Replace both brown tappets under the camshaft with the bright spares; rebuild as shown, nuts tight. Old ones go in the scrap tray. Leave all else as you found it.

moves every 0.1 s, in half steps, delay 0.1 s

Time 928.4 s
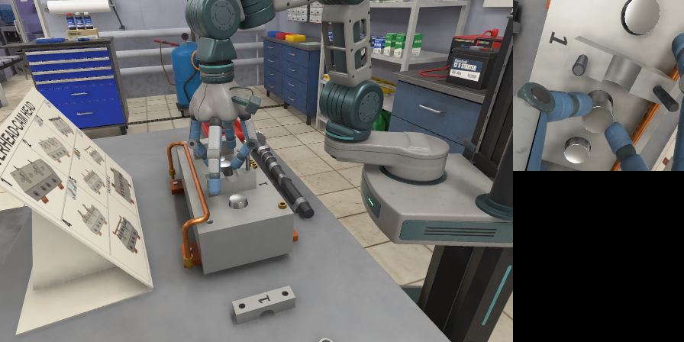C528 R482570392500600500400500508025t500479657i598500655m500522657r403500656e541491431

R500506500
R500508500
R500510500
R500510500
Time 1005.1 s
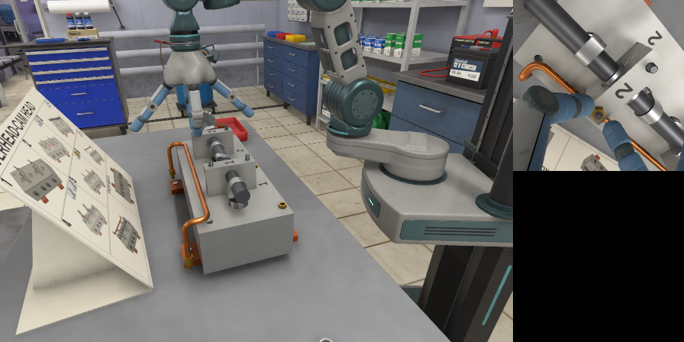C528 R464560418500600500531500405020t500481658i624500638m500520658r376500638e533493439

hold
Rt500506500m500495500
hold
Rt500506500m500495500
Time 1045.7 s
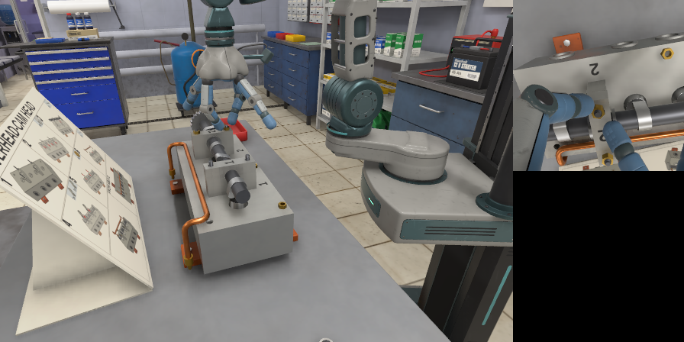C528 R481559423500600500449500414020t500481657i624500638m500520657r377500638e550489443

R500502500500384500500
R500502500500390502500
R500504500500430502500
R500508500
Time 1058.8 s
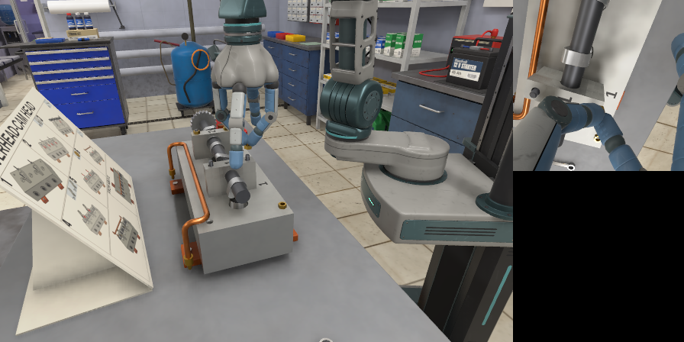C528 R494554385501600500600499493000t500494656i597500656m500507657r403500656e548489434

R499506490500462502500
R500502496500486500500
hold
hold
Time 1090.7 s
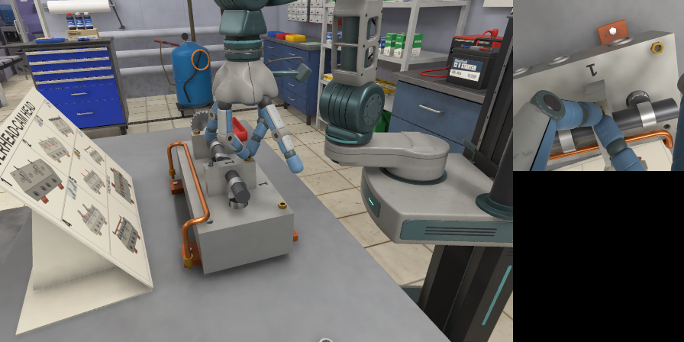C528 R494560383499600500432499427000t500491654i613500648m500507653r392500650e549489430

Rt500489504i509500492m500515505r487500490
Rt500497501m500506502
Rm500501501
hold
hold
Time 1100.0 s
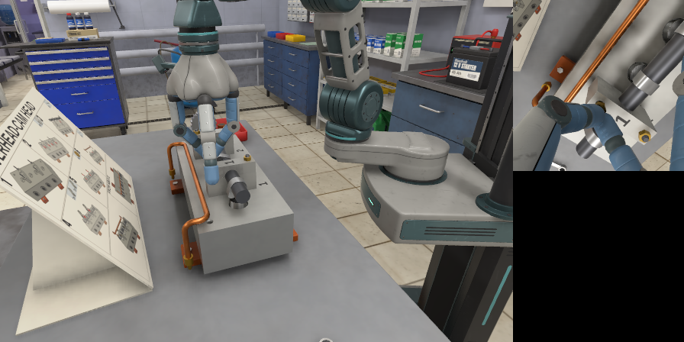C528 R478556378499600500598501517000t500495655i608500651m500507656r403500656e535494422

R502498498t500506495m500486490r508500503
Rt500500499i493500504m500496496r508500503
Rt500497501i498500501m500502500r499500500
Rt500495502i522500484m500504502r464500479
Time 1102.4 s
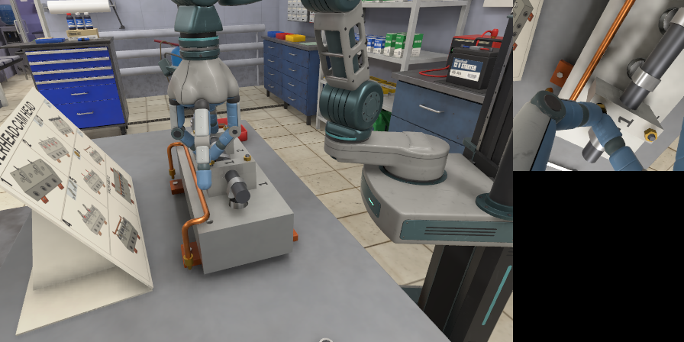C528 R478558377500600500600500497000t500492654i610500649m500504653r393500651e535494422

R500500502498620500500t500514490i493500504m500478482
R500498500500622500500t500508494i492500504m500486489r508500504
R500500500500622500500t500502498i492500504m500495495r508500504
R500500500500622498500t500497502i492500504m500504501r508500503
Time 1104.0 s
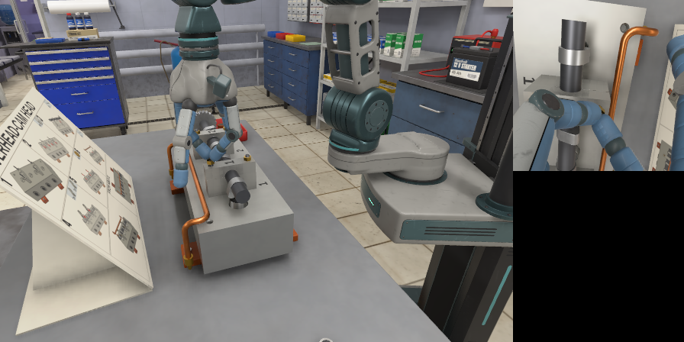C528 R478558378500600500411500545000t500490654i592500658m500505652r408500658e540490415

R500500500500622500500t500499500i513500494m500502500r487500494
R500500500500620500500t500515491i515500493m500480486r484500492
R500500500500620500500t500524484m500467474r490500495e506500492
R500500502498622500500t500515490i508500495m500478483r492500495
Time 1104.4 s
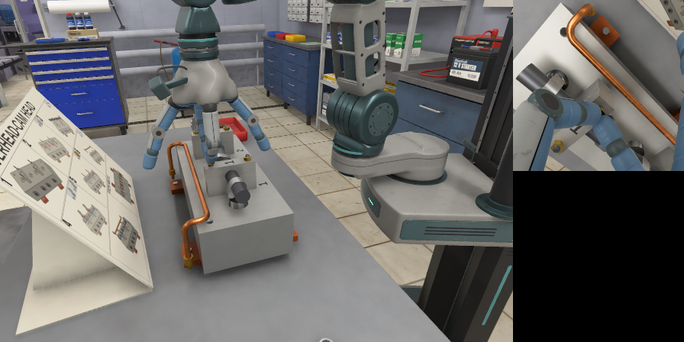C528 R478558378500600500479500598000t500491653i604500653m500505651r396500653e542490411

R500500502498616500500t500499499i512500492m500499497r488500492
R502498500500542500500t500486504i514500490m500518505r483500488
R500500498500446500500t500483505i513500491m500522507r485500489
R498500502500392500500t500488504i510500492m500518506
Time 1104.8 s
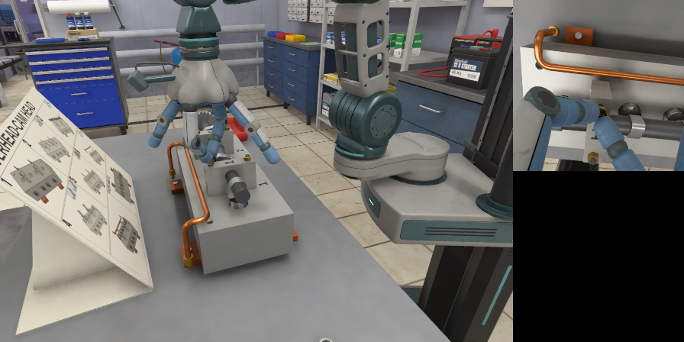C528 R478558377500600500528500596008t500484655i617500644m500511652r382500643e543490409

R498500502500378500500t500496502m500508503
R502500500500378500500t500501500m500501501
R502500500500378500500t500502500i501500499m500498501
R500500500500378502500t500502500
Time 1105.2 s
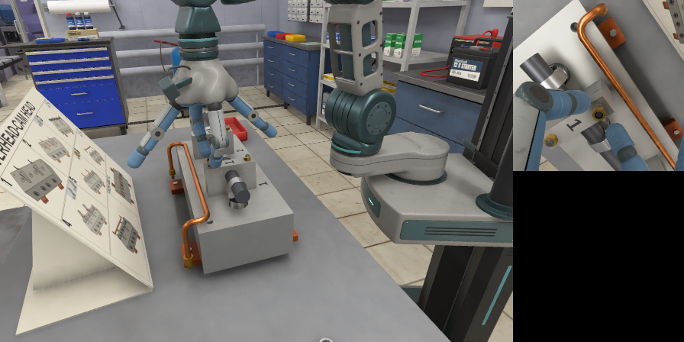C528 R478558378500600500444500583028t500476657i624500638m500524657r376500638e541490413

R500500500500378502500t500502500m500498500
R500500500500378500500t500502500
R498500500500378500500m500499500
R498500500500378500500m500499500
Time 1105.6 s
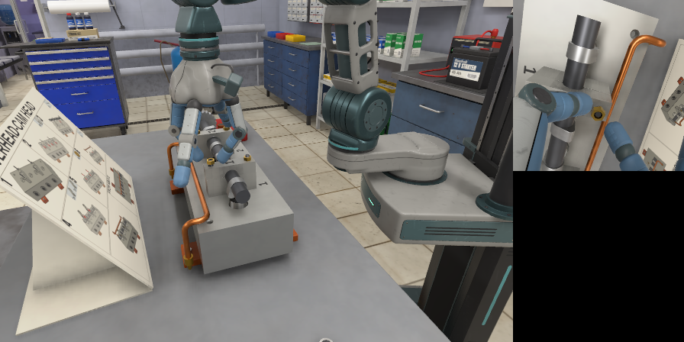C528 R478558378500600500400500507024t500479657i624500638m500522657r376500638e540491416

R500498500502380500500m500499500
R500500502502380500500t500501500m500499500
R500500500500378500500m500498500
R500500500500378500500m500499500
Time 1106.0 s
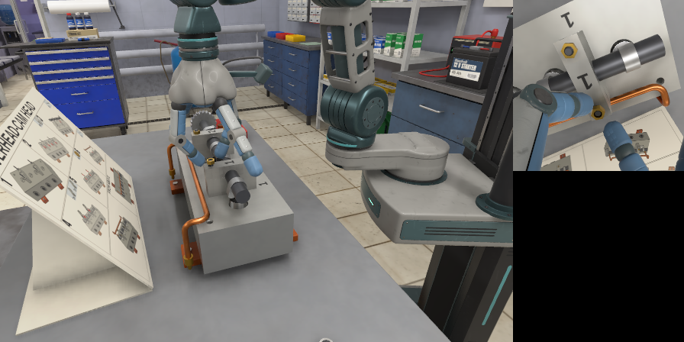C528 R478558378500600500432500427022t500480657i624500638m500521657r376500638e538491418

R500500500500378500500
R502500500500380500500
R500500500500380502500
R500500500500378502500
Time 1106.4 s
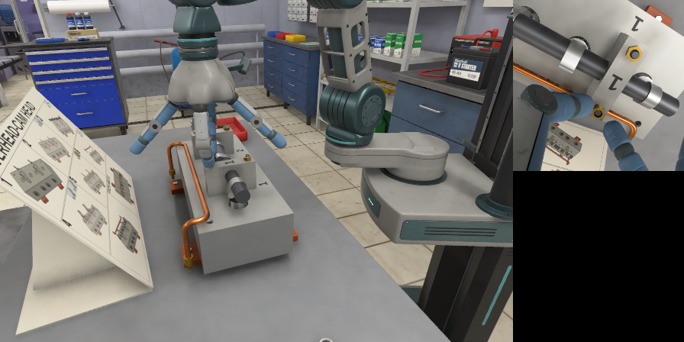C528 R478558378500600500514500401020t500480657i624500638m500520657r376500638e536492420

R500500500500378500500
R500504500500380500500
R500508500500380500500t500503500m500496500
R500508500500378502500t500505500m500495500
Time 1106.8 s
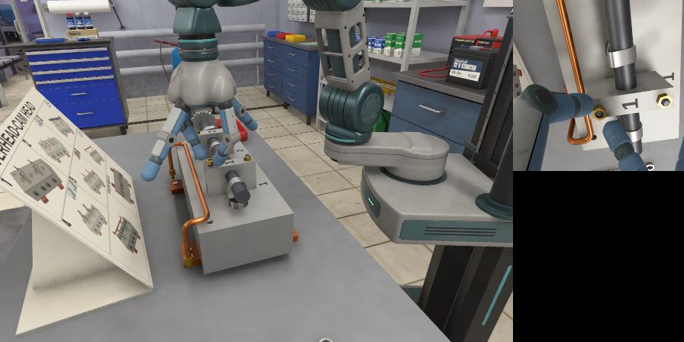C528 R478559378500600500586500449020t500480657i624500638m500520657r376500638e535493421

R500504500500382502500t500505500m500495500
R500500500500418500500t500505500m500495500
R500498500500466500500t500505500m500499500
R500500500t500503499m500495498
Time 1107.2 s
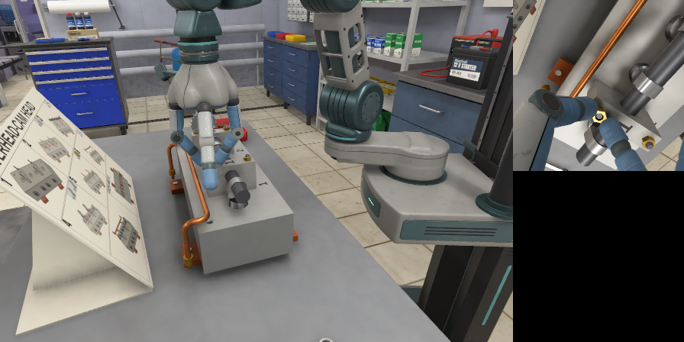C528 R478559378500600500599500517010t500486658i624500638m500515658r376500638e534494422

Rt500515491i497500503m500475485r502500502
Rt500526481i494500506m500459468r505500505
R500502500500518500500t500530476i493500506m500455459r507500506
R500508500500564500500t500524482i493500506m500463467r507500506
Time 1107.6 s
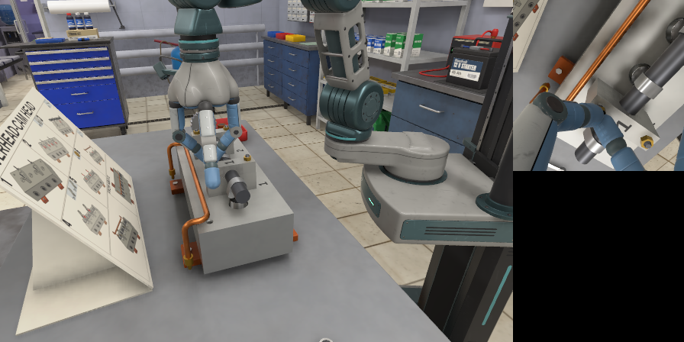C528 R478559378500600500599500516000t500493654i620500641m500507654r379500641e535493422

R500510500500604500500t500524481i493500505m500463465r507500506
R500510500500622498500t500525481i493500505m500462465r507500505
R500510500500624498500i493500505r506500504
R500510500500624498500i493500505r505500503
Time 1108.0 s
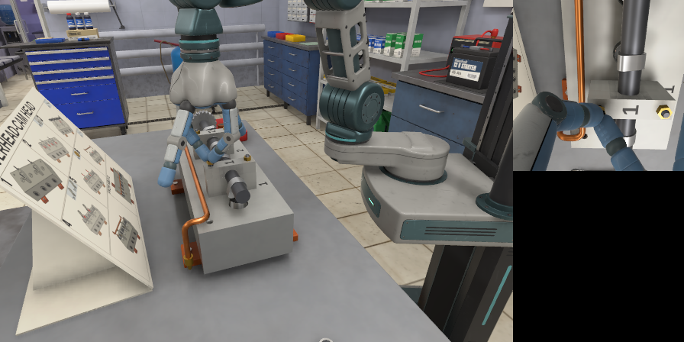C528 R478559378499600499584500446000t500493654i612500648m500507654r387500648e535493422

R500510500500624498500i493500505r506500504
R500510500500624498500i496500502r507500504
R500510500502622498500i500500499r507500504e500500494
R502510500500622498500i503500498
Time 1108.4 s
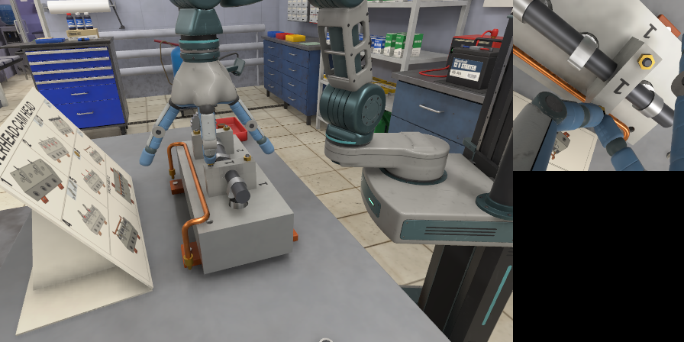C528 R478559378499600499510499400000t500493654i606500652m500507654r395500652e537492420

R502510500500624498500r504500502
R502510498500624498500r504500502
R500510498500622498500
R500510498500622498500
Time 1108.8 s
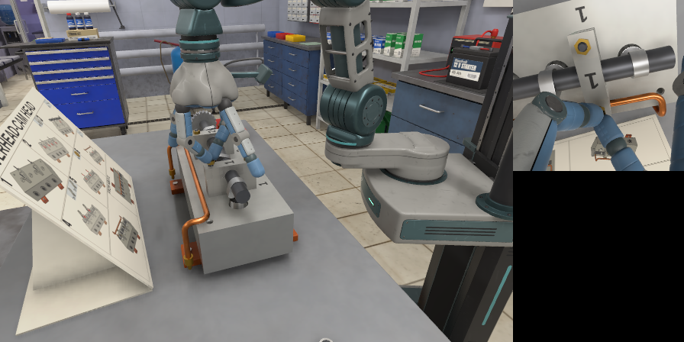C528 R478559378499600500429499430000t500493654i608500651m500507654r399500655e537491419

R500510498500624498500r503500501
R500510498498624498500
R500510498498624498500
R500510496500622498500
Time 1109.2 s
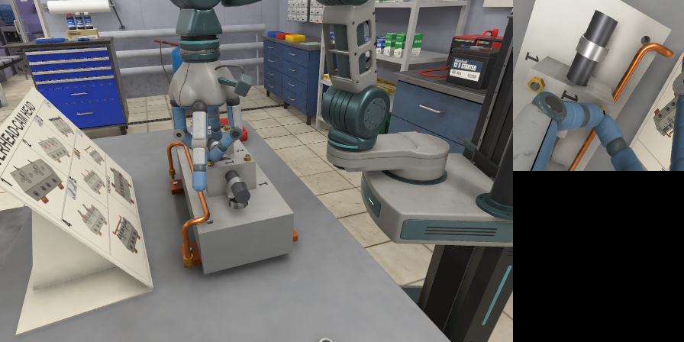C528 R478559378499600500400499501000t500493654i609500651m500507654r402500656e539491417

R500510496500622498500
R498510496500624500500
R498510498500624500500
R498510498500624500500
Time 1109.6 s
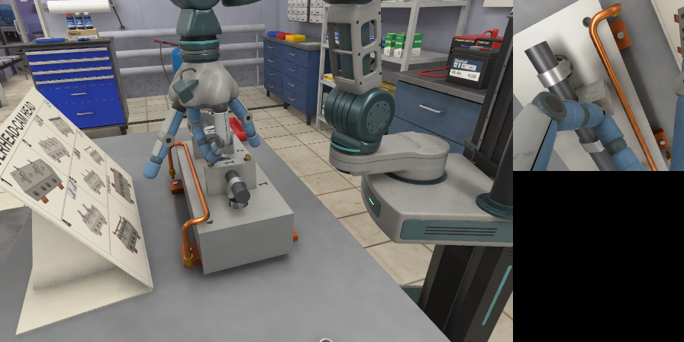C528 R478559378500600500447500585000t500493654i609500651m500507654r403500656e540490413

R498508498498622500500t500523482i502500499m500464467r498500499
R498506498498622500500t500513491i506500496m500477482r489500494
R498504498500586500500t500496500i510500493m500500498r482500490
R498502498500496500500t500488504i508500494m500512504r479500487
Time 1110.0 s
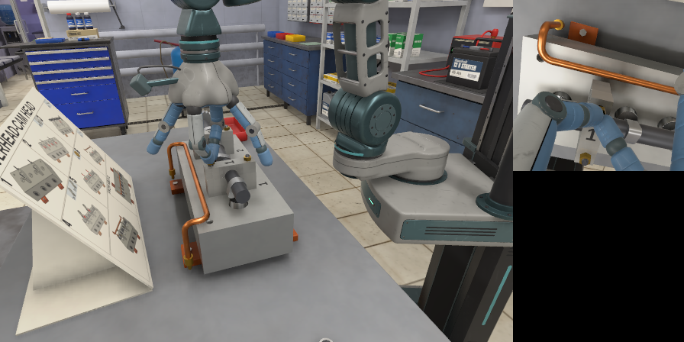C528 R478559378500600500530500595000t500493654i612500648m500507654r397500653e543490410

R498500498500416500500i506500495m500514504r484500488
R498500500500382500500i505500495m500513505r490500492
R500500500500378502500i505500495m500510503r494500495
R500498500500378502500i505500495m500502501e489502525
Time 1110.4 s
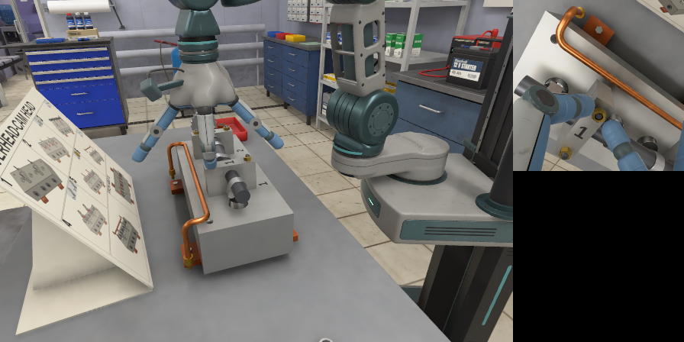C528 R478559378500600500474500597019t500481657i620500642m500520658r378500640e542490411

R500498502500378500500
R498500502500378500500m500498499
R500502500500378500500
R500500500500378500500
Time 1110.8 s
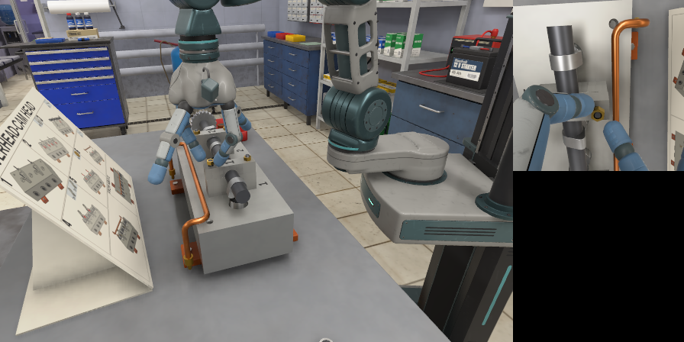C528 R478559378500600500408500540020t500481658i624500638m500520658r376500639e540491415

R500500500500380500500
R500500500500380500500
R500500500500378500500
R500500502500378500500
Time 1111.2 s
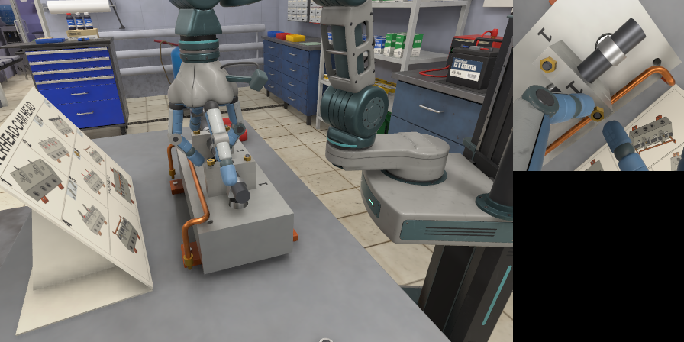C528 R478559378500600500412500453020t500481658i624500638m500520657r376500639e538491418

R500500502502380500500
R500500500502380500500
R500500498500378500500
R500500500500378502500
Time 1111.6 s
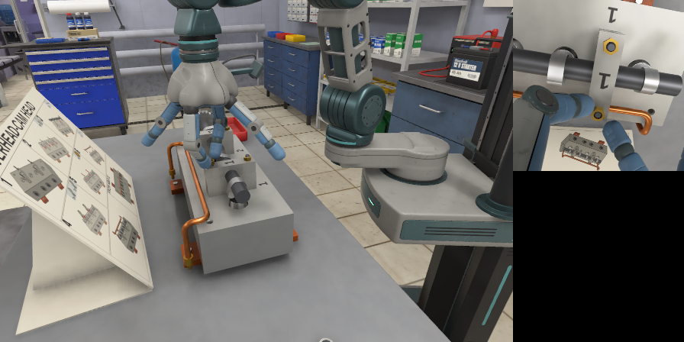C528 R478559378500600500481500402020t500481658i624500638m500520657r376500639e536492419

R500500500500378502500
R500500500500380500500
R500502500500380500500
R500504500500378500500
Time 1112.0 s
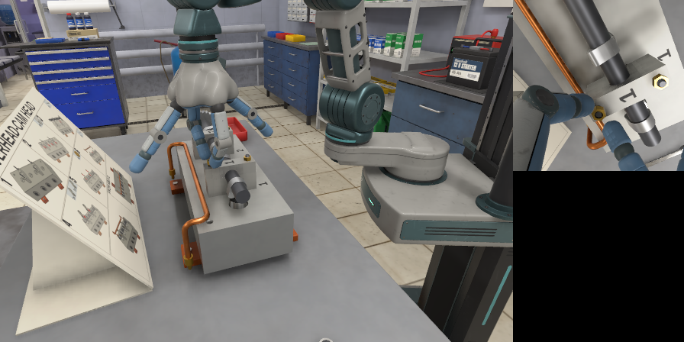C528 R478559378500600500565500424020t500481658i624500638m500520657r376500639e535493421

R500504500500378502500t500505500m500496500
R500502500500380502500
R500500500500398500500t500505500m500496500
R500500500500442500500t500505500m500495500
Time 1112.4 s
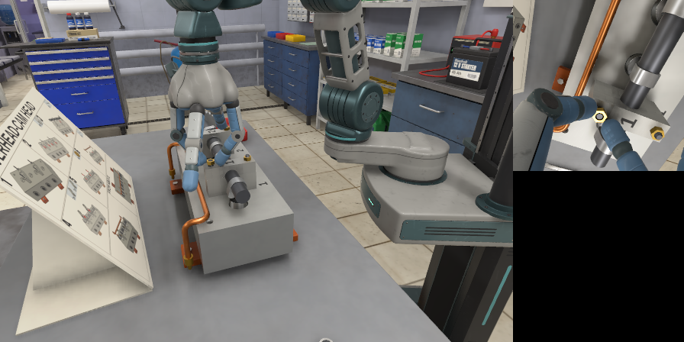C528 R478560378500600500600500502013t500485658i624500638m500517657r376500639e535494422

Rt500506500
Rt500504498m500495498
Rt500516489i498500502m500476484r502500502
R502502500500504500500t500527479i496500504m500461468r505500505
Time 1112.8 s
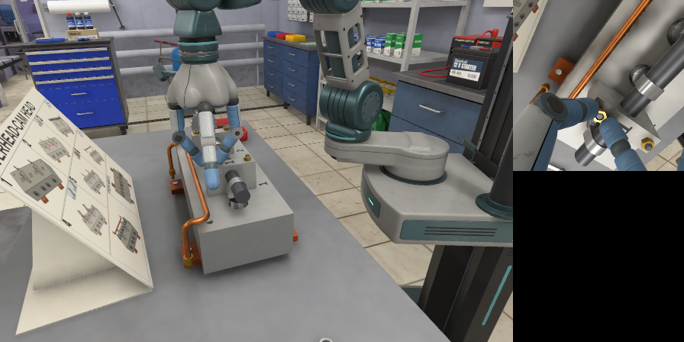C528 R477559378500600500598500518009t500487659i624500638m500515658r376500639e534494423

R502502500500540500500t500531476i493500506m500456460r507500506
R500508500500588500500t500524482i493500505m500464468r507500506
R500508500500616498500t500525481i493500505m500464467r507500506
R500508500500624498500i493500505m500463466r507500505
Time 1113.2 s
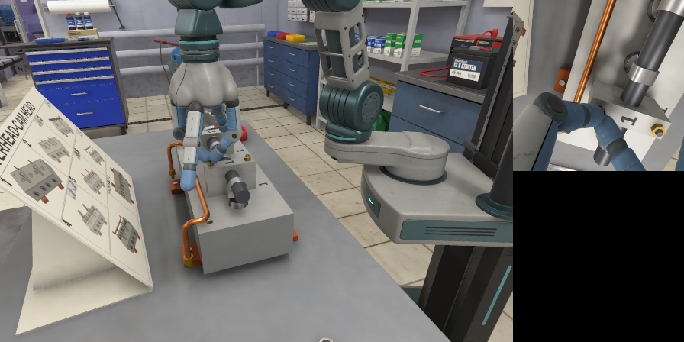C528 R478559378499600499597501477000t500493654i617500644m500508653r383500645e535493422

R500508500500624498500i493500505
R502508500500624498500i493500505r504500503
R502508500500622498500i493500504r506500504
R502508498500622498500i493500504
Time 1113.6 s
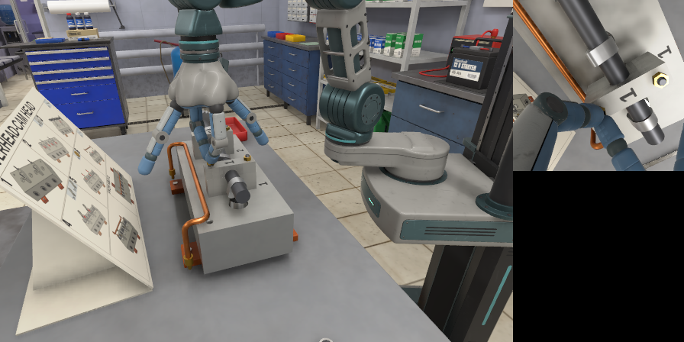C528 R477559378499600499542500409000t500493654i609500649m500508654r390500649e536492421

R502508498500624498500i493500504r502500501e500500494
R502508498500624498500i494500503r501500500e500500494
R502508498500622498500i495500503r501500501e502498492
R500508498500622498500i495500503r504500502
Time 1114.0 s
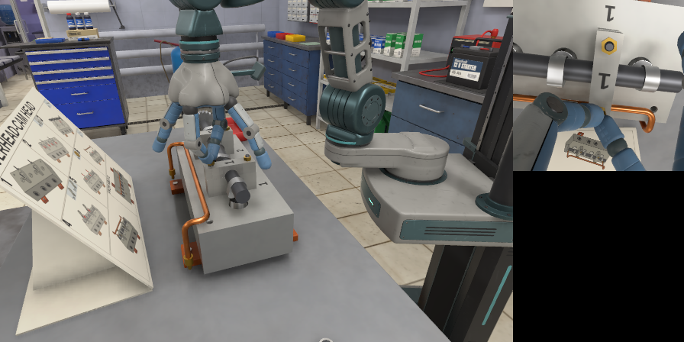C528 R478559378499600500455499410000t500493654i601500654m500508654r394500652e537492420

R500508498500622498500
R500508496500624498500r501500500
R500508496498624498500r502500501
R500508496498622500500r503500502
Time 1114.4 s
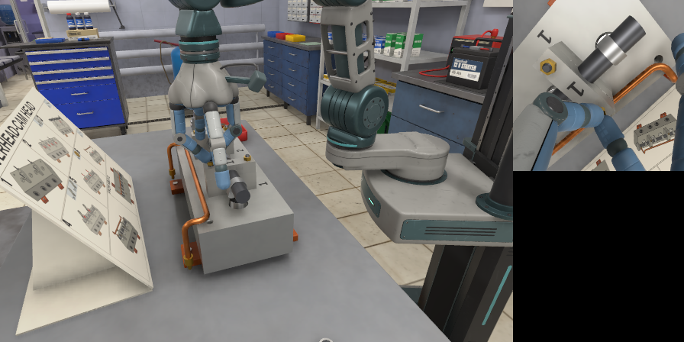C528 R478559378500600500402500479000t500493654i597500656m500508654r397500653e538491418

R500508496500622500500
R498508496500624500500
R498508498500624500500r500500499
R498508498498624500500
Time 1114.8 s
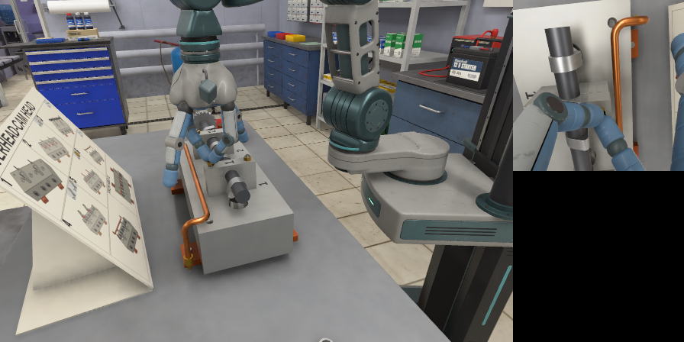C528 R478559378500600500416500554000t500493654i597500656m500508654r400500655e540491415

R498508498498624500500
R498508498500622500500m500463466r503500501
R498506498500622500500t500519486i505500497m500469475r498500499
R498502500500618500500t500504496i515500491m500488492r486500492
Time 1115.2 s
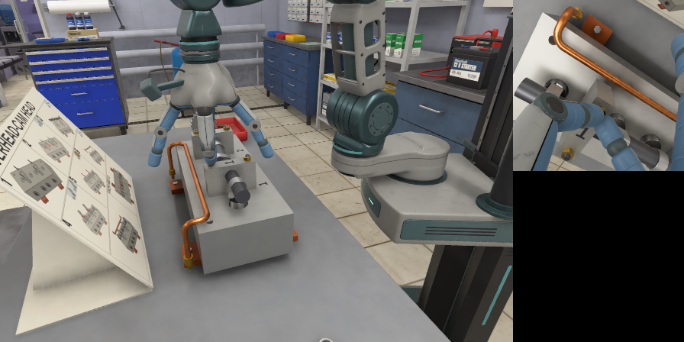C528 R478559378500600500500500600000t500493654i597500656m500508654r400500654e542490411

R498500500500544500500t500490502i519500489m500508502r483500490
R498498500500448500500t500487504i519500487m500512504r482500487
R498498500498392502500t500489504i515500488r487500489e489500523
R500498500500380502500m500509503r491500493
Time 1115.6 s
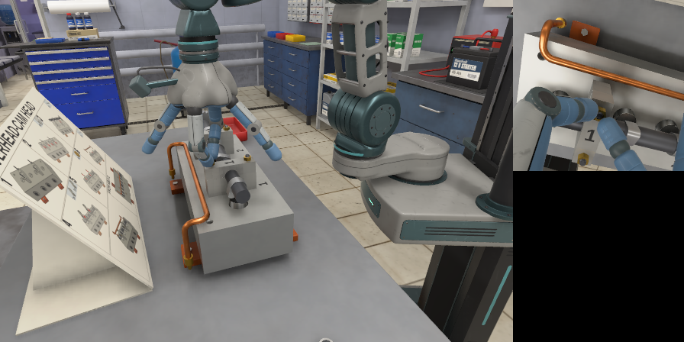C528 R478559378500600500507500600012t500483656i618500644m500515656r383500644e542490410

R500498502500378500500m500503501
R500500500500378500500
R500502500500378500500
R500500500500378500500
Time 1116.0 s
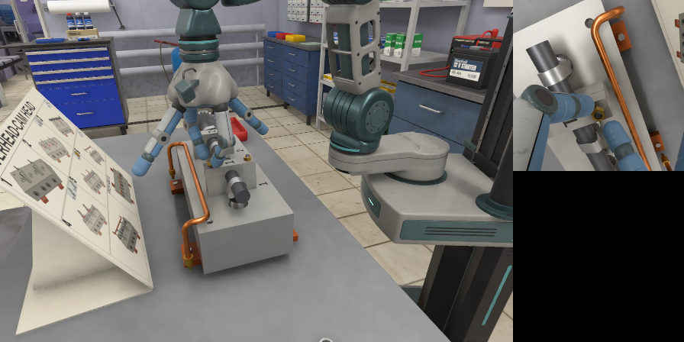C528 R478559378500600500427500568020t500481657i624500638m500520657r376500638e540490414

R500500500500378500500
R500500500500378500500
R500500502500380500500
R500500500500380500500
